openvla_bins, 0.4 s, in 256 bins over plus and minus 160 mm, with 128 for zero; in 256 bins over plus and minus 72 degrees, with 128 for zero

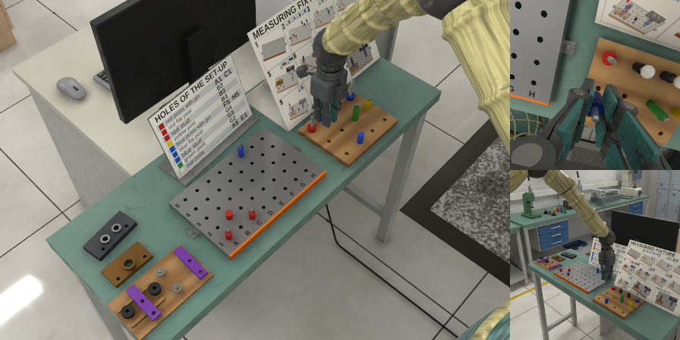R 183 -142 1485, 3 61 79, 70 -58 42, 13. Camera 1212, -3 -61 -79

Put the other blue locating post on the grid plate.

52 132 130 128 128 128 1
